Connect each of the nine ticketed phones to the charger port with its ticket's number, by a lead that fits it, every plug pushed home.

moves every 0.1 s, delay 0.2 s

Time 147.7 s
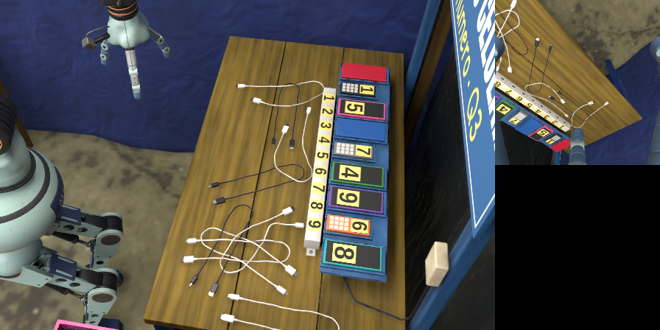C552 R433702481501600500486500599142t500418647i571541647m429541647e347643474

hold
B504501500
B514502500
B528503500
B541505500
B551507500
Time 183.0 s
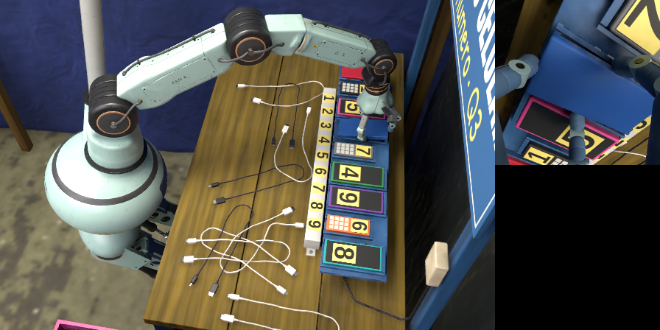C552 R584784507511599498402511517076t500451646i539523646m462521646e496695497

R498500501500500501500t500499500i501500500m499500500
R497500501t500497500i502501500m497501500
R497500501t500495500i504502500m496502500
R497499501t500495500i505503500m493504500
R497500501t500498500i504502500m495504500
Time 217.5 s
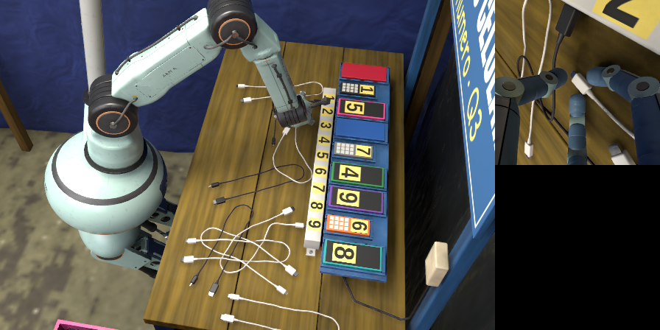C552 R537803543520570568480571433018t500483647i516508647m485508647e488681495

R500503500t500505500i495499500m504498500
Rt500503500i499501500m501501500
R500502501t500502499i495500498m505500498
Rt500504497i492498495m509498495
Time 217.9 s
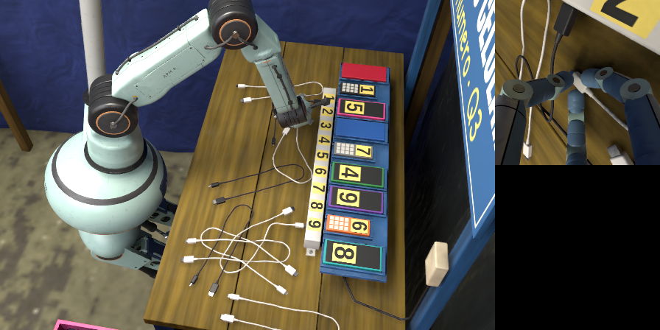C552 R537804542520570568480571433010t500488647i513504647m487505647e488681495

hold
Rm508498496
Ri492499497
hold
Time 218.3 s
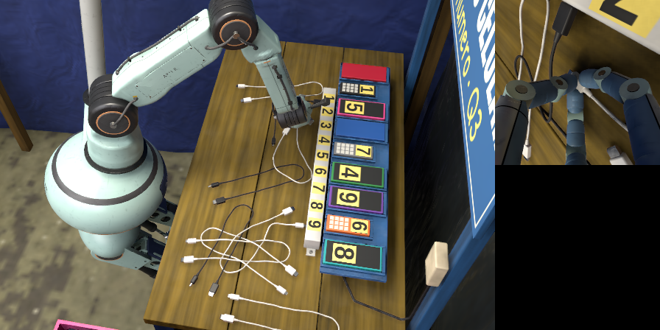C552 R537804543520570568480571433006t500492644i512503645m488504645e488682496

hold
hold
hold
hold
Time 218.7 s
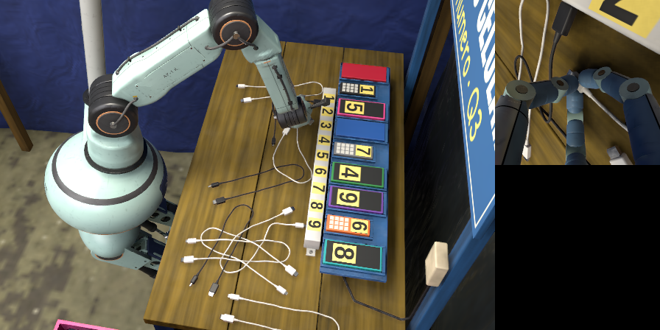C552 R537804543520570568480571433005t500492644i512503645m488504645e488682496

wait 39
R500493500500499499500
R500486500500499497500t500501499i490498495m510498495
R498477499500497495500t500502499m510497495
R497470498500494494500
R493463496499490492500
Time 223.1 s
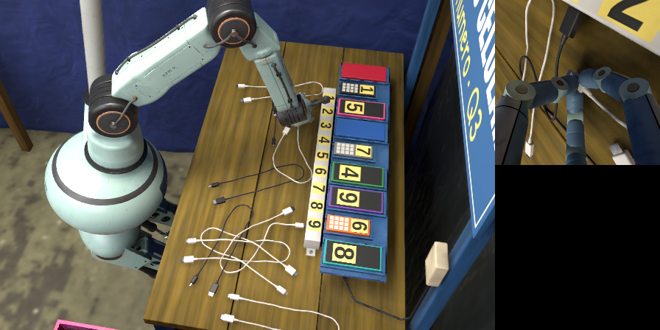C552 R537798543521569569484572432005t500493643i512503645m488503645e485677495

R486461492498488491500
R473472486497487494500
R462486481497486497500
R457496478497485500500
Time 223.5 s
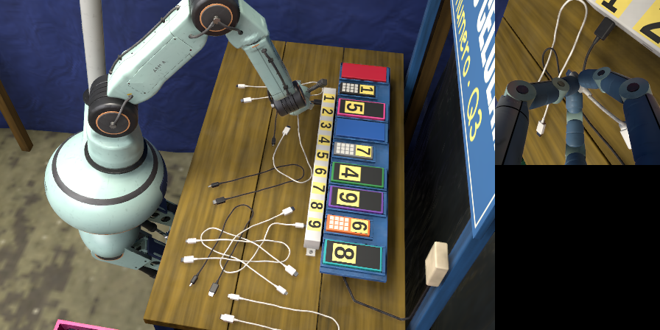C552 R530784539517570570504570429004t500494643i512503645m488503645e474666492

R456501477496485501500
R456503477496485502500
R456504478497484503500
R457507478498485504500
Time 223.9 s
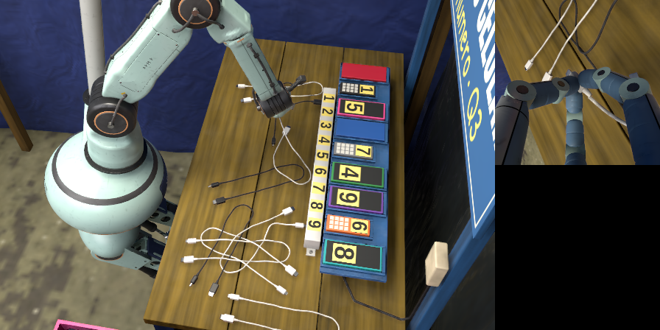C552 R510783530502573568520566428004t500494643i512503645m488503645e468661488

R460513479499486506500
R470525484500486508500
R482535491500487508500
R492536496500489507500
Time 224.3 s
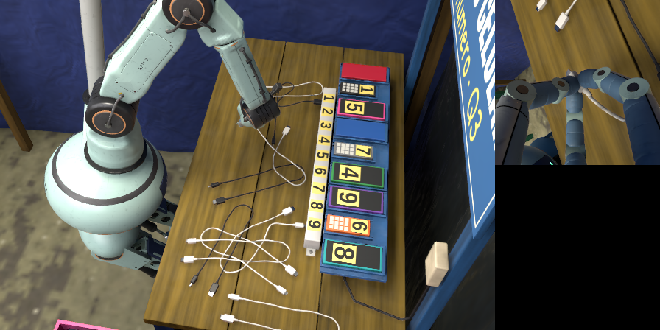C552 R494787522486574566529567432004t500494643i512503645m488503645e471663485

R497530498501491505500
R499523499501494504500
R500516500
R500508500
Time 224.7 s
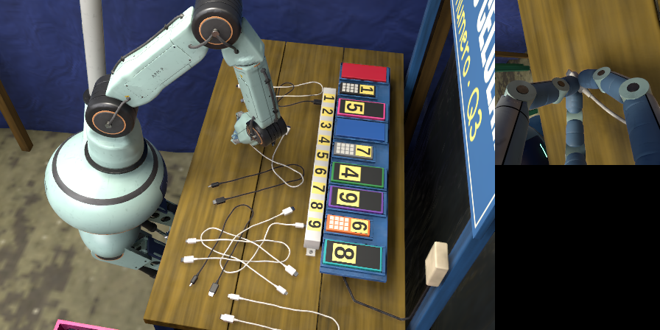C552 R490802520468570563533571438004t500494643i512503645m488503645e484675484

R500503500499500501500
hold
R500500500500500500500
hold
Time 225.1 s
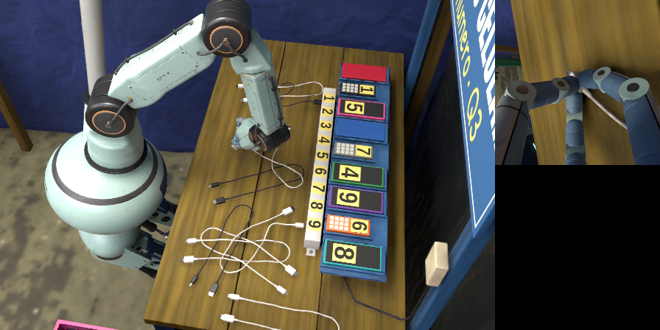C552 R490804520467570563532571437004t500494643i512503645m488503645e486678484

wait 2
Rt500499500i491499496m509499496
Rt500494502i497502499m503502499
Rt500489503i503506501m497506501
Rt500488503i505507501m495507501
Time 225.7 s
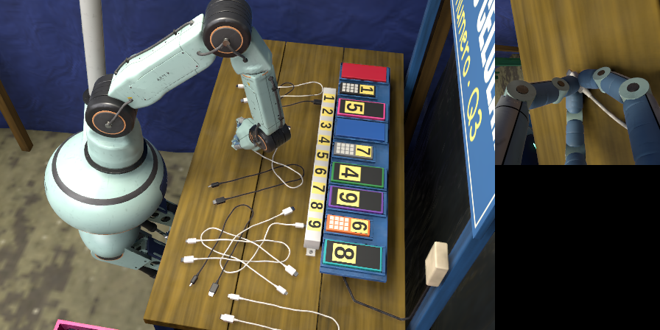C552 R490804520467570563532571438007t500490644i512504645m488504645e485677484

Ri505506501m495506501
Ri505506502m495506502
Ri505506502m495506502
Ri505507502m495506502
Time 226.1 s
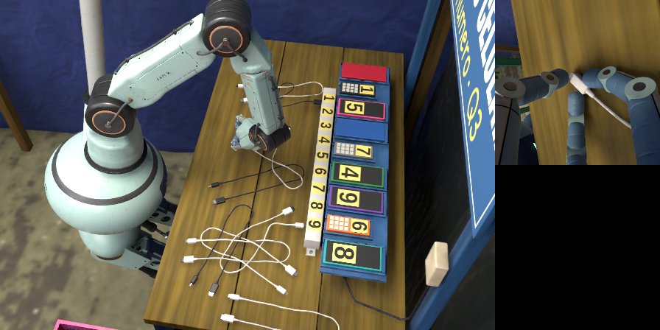C552 R490804520467570563532571438019t500480646i515507645m485507645e485677484

Rt500497500i508509502m492508502
Ri509509502m492509502
Ri509510503m492509502
Rm492509503
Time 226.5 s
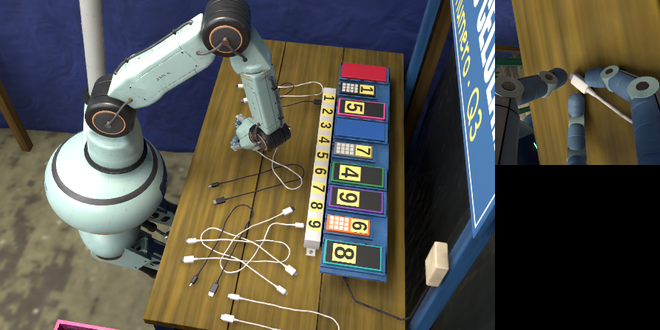C552 R490804520467570563532571438026t500478646i518509645m482509645e485677484

R501500500i508510504m493509503
R501498498
R503494496500501499500i507509503m494508503
R507490494500504498500
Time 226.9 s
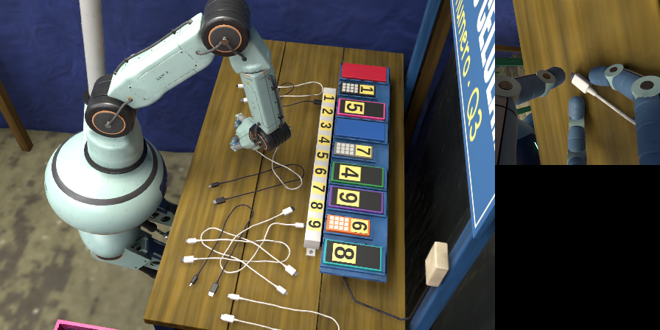C552 R491802519467570563533571438034t500477646i522513647m477513647e485676484

R510488493499509498500i502505501m499502501
R513488493499515498500i496496499m504496499
R515489495500520499500i494493498m506494498
R517491496500524500500
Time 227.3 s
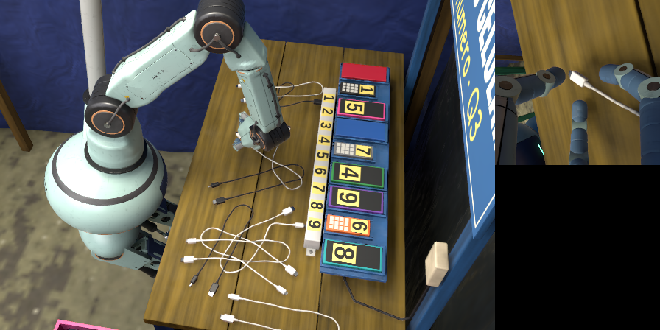C552 R496797517480572567523570432038t500477646i524517648m476516648e480672482

R520491496500526500500i497496499m503497499
R521492497501527500500
R521493499501527501500
R522495500500527501500
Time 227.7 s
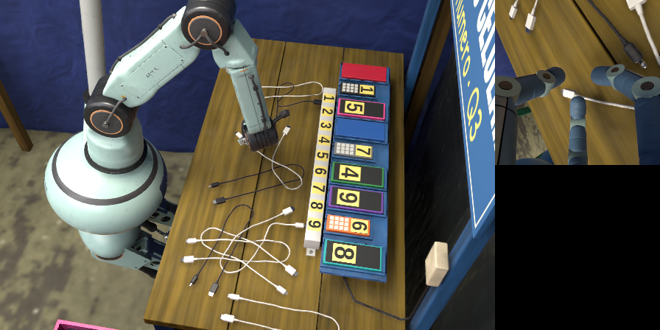C552 R504794515504571570499570429030t500477646i520512647m480512647e475667479

R524496501500525500500
R524499502501521500500
R522502504501515501500
R518506506500508500500
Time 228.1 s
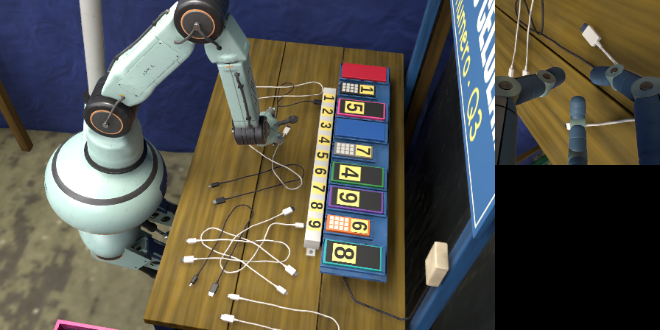C552 R516793515530571564471571436030t500477646i520512647m480512647e473665481

R512506506500504500500
R505503503
hold
hold
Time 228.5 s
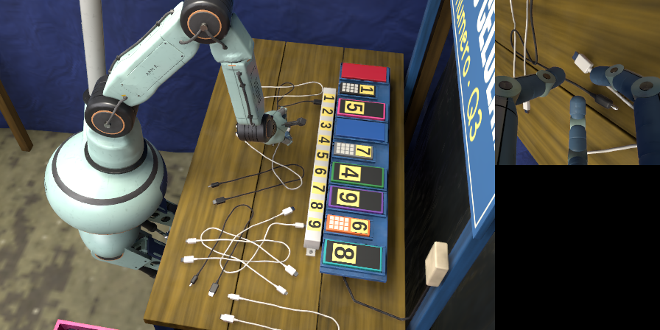C552 R521794517533571563467571438030t500477646i520512647m480512647e476667483

hold
R503505505500499500500
R506511510
R507514511500499500500
